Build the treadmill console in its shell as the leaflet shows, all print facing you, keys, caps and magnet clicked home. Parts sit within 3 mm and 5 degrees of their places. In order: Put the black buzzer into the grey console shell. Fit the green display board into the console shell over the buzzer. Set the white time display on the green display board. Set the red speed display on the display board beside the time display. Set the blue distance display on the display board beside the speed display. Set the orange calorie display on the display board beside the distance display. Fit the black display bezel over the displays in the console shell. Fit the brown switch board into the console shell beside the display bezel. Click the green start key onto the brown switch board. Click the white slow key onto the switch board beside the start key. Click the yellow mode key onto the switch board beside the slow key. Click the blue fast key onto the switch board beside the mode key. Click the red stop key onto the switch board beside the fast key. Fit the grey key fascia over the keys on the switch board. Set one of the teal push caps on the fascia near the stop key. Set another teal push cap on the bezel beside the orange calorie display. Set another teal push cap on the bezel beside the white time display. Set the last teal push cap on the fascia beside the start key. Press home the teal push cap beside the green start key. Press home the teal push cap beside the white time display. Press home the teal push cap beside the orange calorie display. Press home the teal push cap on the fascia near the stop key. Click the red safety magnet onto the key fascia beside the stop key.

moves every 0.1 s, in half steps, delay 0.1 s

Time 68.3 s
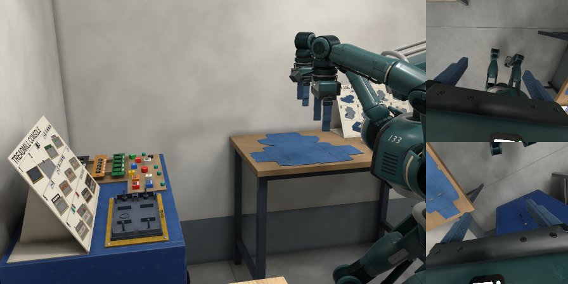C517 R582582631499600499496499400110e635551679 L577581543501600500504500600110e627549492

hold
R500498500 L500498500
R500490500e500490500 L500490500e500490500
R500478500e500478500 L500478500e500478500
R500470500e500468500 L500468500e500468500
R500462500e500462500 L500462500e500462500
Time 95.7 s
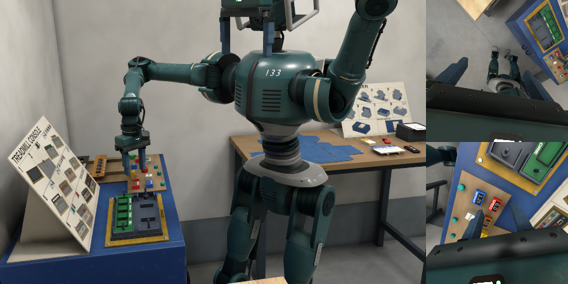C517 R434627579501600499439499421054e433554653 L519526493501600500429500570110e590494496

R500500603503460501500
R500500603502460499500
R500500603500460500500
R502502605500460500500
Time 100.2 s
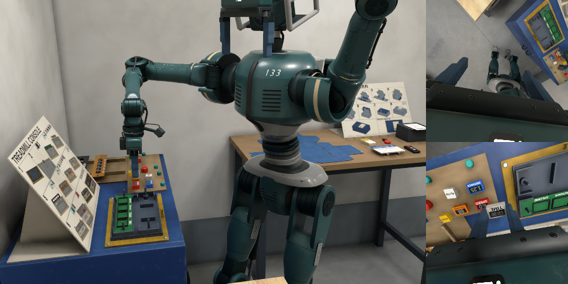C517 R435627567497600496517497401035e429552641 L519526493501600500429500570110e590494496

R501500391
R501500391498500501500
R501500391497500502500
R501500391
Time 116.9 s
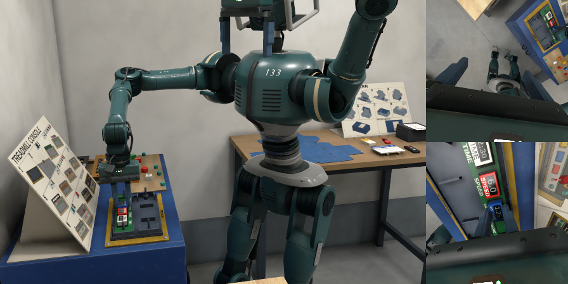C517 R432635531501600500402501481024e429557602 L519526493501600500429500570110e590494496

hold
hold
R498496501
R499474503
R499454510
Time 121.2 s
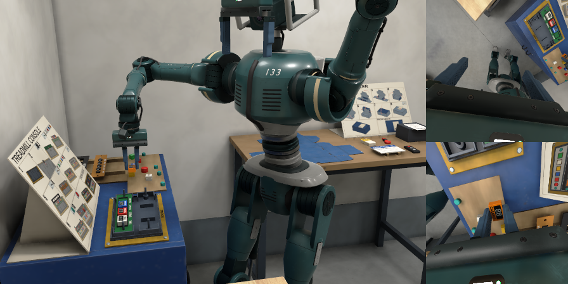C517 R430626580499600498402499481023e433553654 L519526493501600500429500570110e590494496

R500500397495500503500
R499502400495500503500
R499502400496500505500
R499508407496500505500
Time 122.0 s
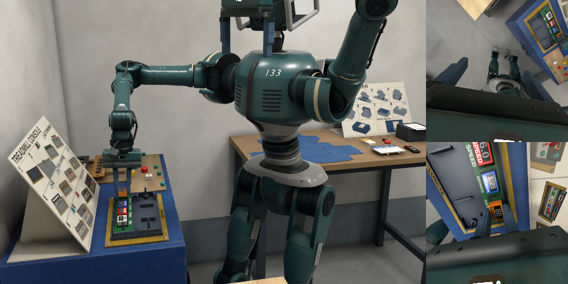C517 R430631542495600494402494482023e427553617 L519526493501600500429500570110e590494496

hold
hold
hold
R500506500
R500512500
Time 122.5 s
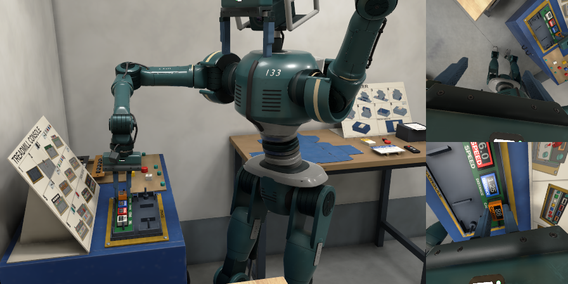C517 R430632542495600494402493482023e427554617 L519526493501600500429500570110e590494496

R502510503
R503504505
R502504503
R500504500501500497500
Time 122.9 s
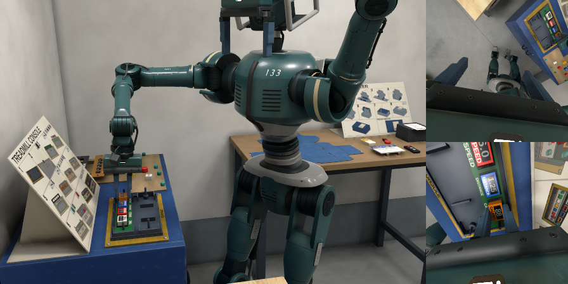C517 R430634542495600494402493482023e427555617 L519526493501600500429500570110e590494496

R497506499507500493500
R498504497511498488500
hold
R499500498502500496500
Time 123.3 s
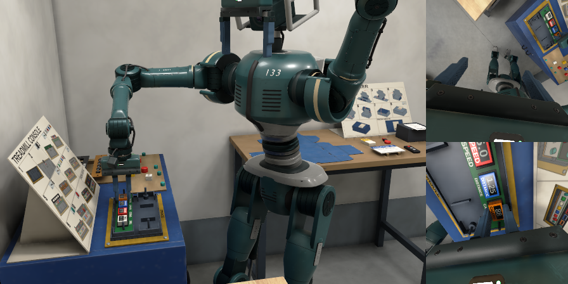C517 R430635542500600498402499481023e427556614 L519526493501600500429500570110e590494496

hold
hold
hold
R502500499498500501540
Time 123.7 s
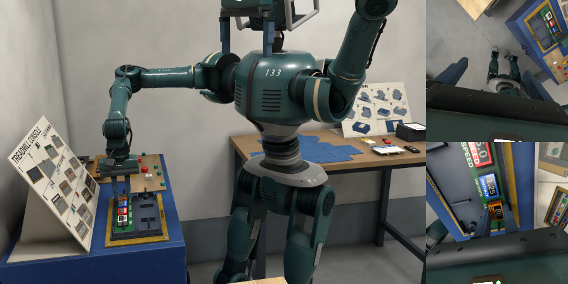C517 R430635542501600499402501481023e427556613 L519526493501600500429500570110e590494496

R500500500498500501540
R500500500500500500540
R500500500500500500533
R500500500
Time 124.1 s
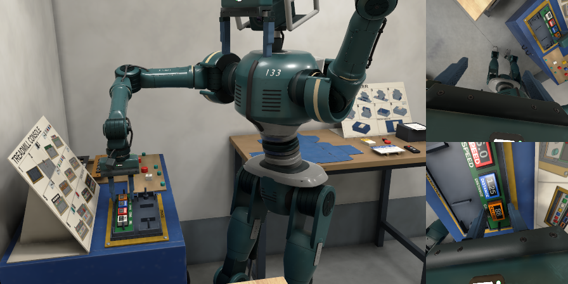C517 R430635542501600499402501481047e427556614 L519526493501600500429500570110e590494496

hold
hold
hold
R500496500
R499474503
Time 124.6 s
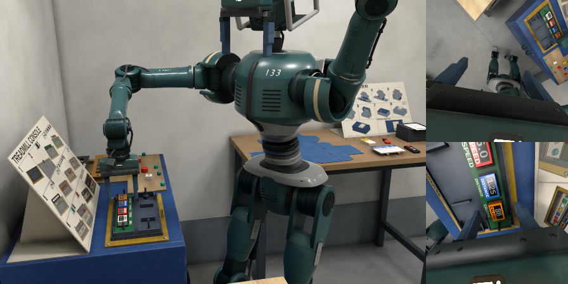C517 R430635542501600499402501481067e427556614 L519526493501600500429500570110e590494496

R497454511
R492458545e499476548
R490476579e501480574
R487490597
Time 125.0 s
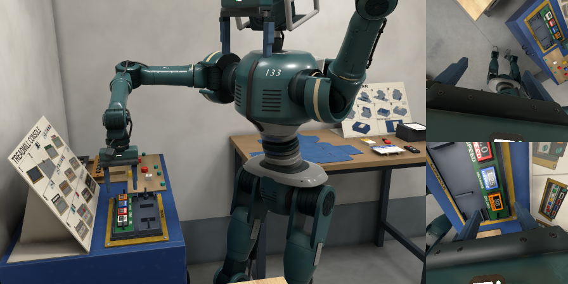C517 R429628546501600499402501481067e427552620 L519526493501600500429500570110e590494496

R487498604
R487500604503500501500
R487500604
R487500604
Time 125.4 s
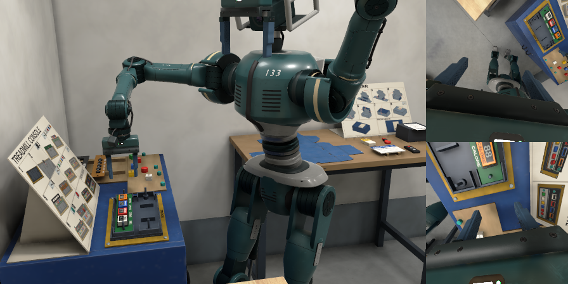C517 R426627569501600499402501481067e429552642 L519526493501600500429500570110e590494496

R487502604
R487502604
R487502604
R483500605
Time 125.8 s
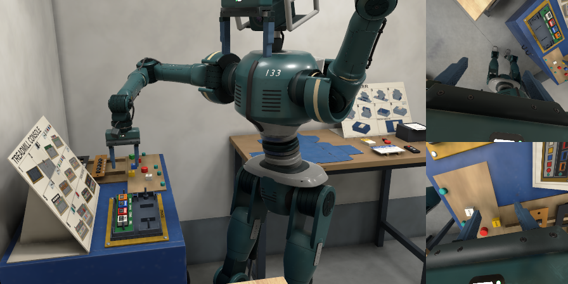C517 R423627592501600499402501481067e439556664 L519526493501600500429500570110e590494496

R478500601
R463502596
R444502584
R424502564
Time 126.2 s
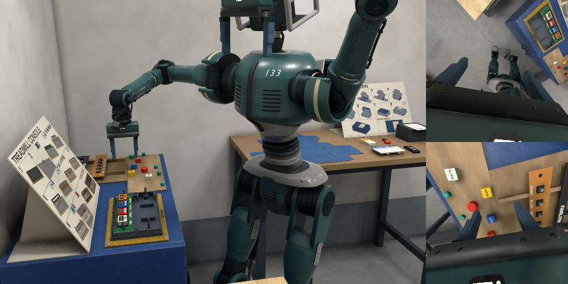C517 R417627614501600498402500481067e453560680 L519526493501600500429500570110e590494496

R408502541
R399504516
R397504498
R394502488
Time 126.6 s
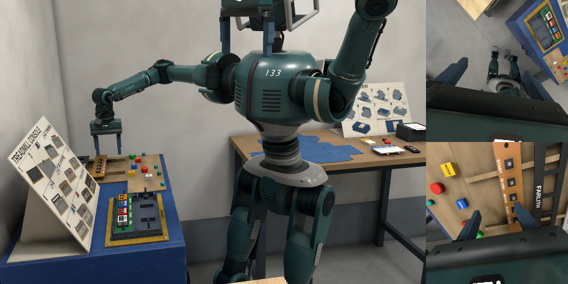C517 R398628624501600499402501481067e450559677 L519526493501600500429500570110e590494496

R400502487e444482429
R417504488e453482432 Le502494496
R438506491
R464502494
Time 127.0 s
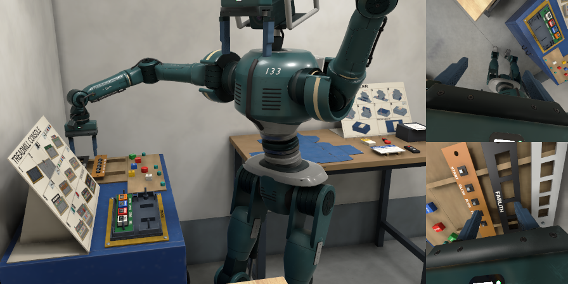C517 R377628621501600499402501481067e438555662 L519526493500600500429500570110e590493496

R489502497
R499500498
hold
R500502500
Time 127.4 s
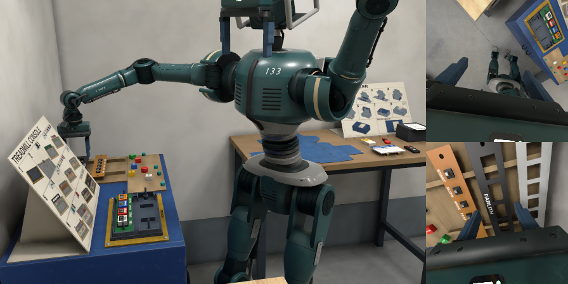C517 R372629621500600499402500481067e435555658 L519526493501600500429500570110e590493496

R500520500
R500540500
R500546500
R500540500
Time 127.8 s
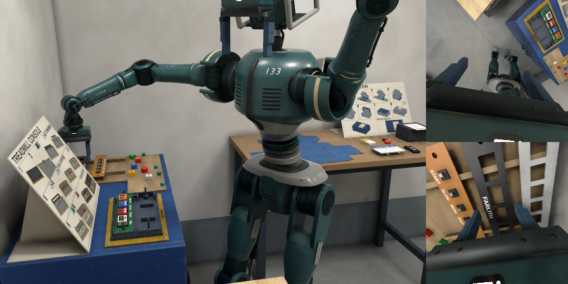C517 R372634621500600499402500481067e435556657 L519526493501600500429500570110e590493496

R502522499
hold
R500500500
hold
R500500500500500500487
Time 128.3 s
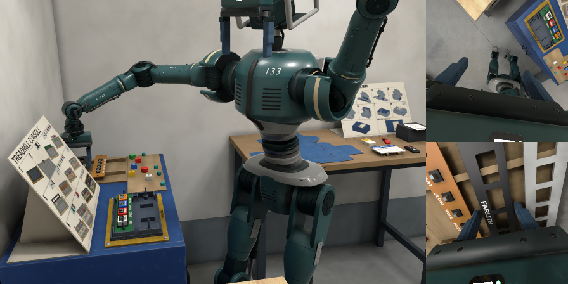C517 R372638621500600499402500481067e434558655 L519526493501600500429500570110e590493496

R500500500
hold
hold
R500496500
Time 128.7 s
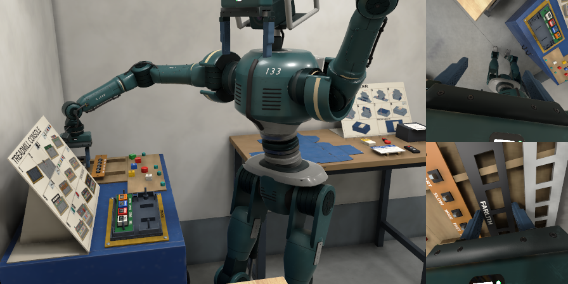C517 R372638621500600499402500481058e434558655 L519526493501600500429500570110e590493496

R500474500
R503452501
R524440501
R553442505500502500500
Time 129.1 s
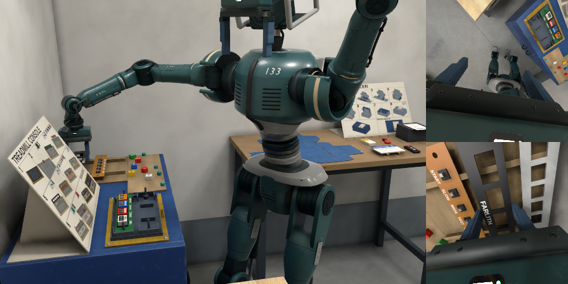C517 R373632621500600499402500481058e435556657 L519526493501600500429500570110e590493496

R578464508
R595488512500500500500
R602498510e560522566
R605500503e559526557
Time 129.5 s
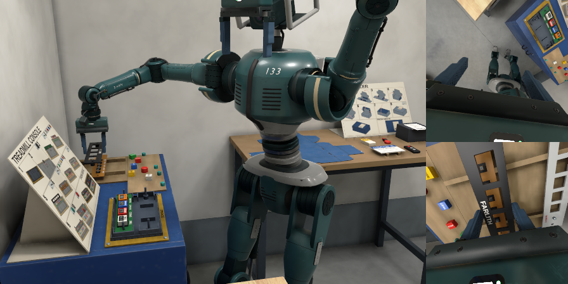C517 R391625623499600499402499482058e445557672 L519526493501600500429500570110e590493496

R603500488e550526542
R597500470e530512526
R584502446e503502501
R564502425
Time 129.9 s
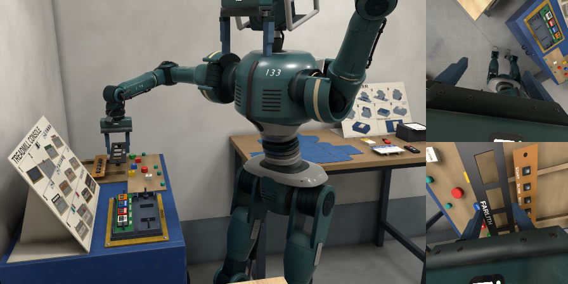C517 R413625619499600499402499482058e455561682 L519526493501600500429500570110e590494496

R544500407
R529502399
R520502396
R516500396
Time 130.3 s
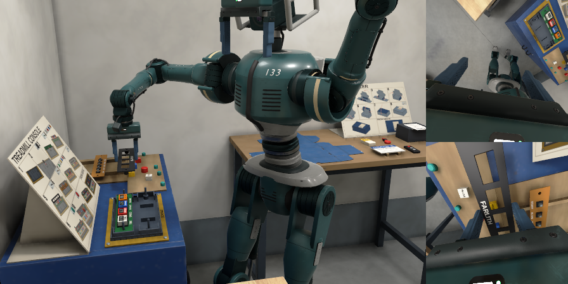C517 R422625599500600500402500481058e445558672 L519526493501600500429500570110e590494496

R515500394
R514500397
R517500398
R515498394e466484396
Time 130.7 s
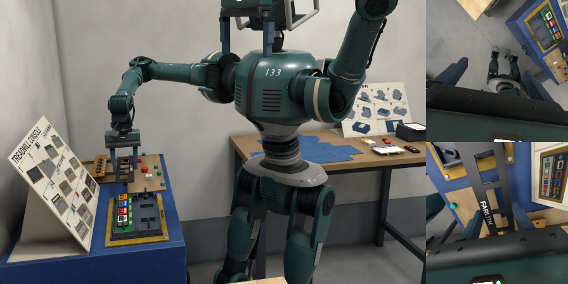C517 R426625576500600500402500482058e433553652 L519526493501600500429500570110e590494496

R516500396e476484400
R515500399e484490395
R515500399e492496399
R516500396e499500400
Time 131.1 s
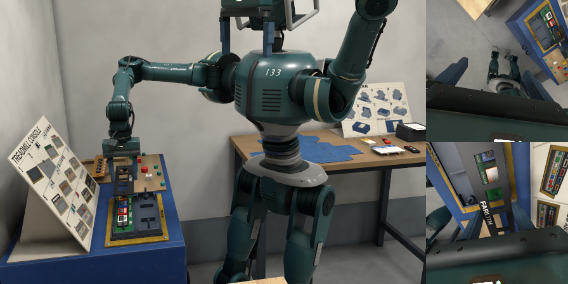C517 R430625553500600500402500482058e427550628 L519526493501600500429500570110e590494496

R516500396e506502400
R514500402
R512502417
R509506438
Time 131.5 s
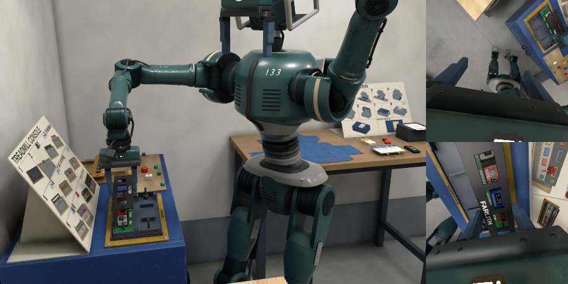C517 R433625531500600500402500482058e428550605 L519526493501600500429500570110e590494496

R502504468
hold
hold
hold
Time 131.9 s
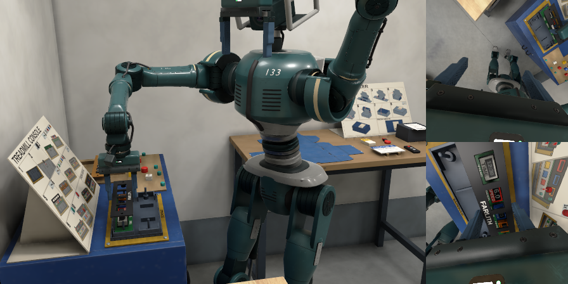C517 R434626525500600500402500482058e430552597 L519526493501600500429500570110e590494496

R500506500
R502512499
R500516500
R500516500
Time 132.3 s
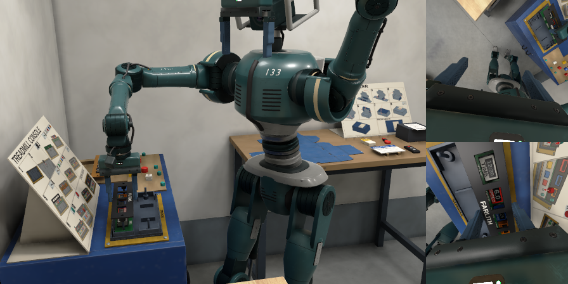C517 R434628525500600500402500482058e430553597 L519526493501600500429500570110e590494496

R500520500
R500526500
R500524500
R500516500
